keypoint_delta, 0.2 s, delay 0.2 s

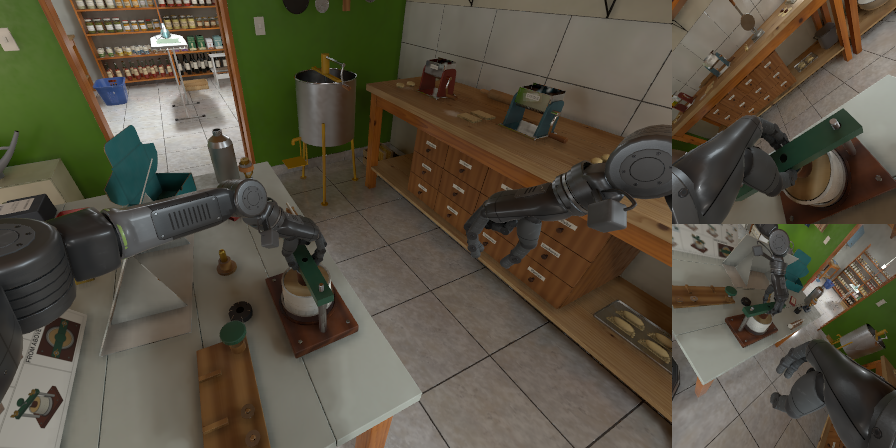R 254 351 365, 0 100 1, -77 -1 64, 29, tips 15 25 125, 24 69 126, 6 69 125, -10 40 66, -21 39 59. L -70 501 496, 0 100 0, -89 0 -45, 30, tips 14 -24 124, 24 -69 125, 6 -70 125, -10 -42 56, -22 -42 51. Base. Camera 665, 0 62 78, 100 0 0

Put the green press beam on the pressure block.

R500500500t500500500m500500500r500500500l500500500 L500504499496499498504499502t500501500i500498500m500498500r500500500l500500500 B500500500
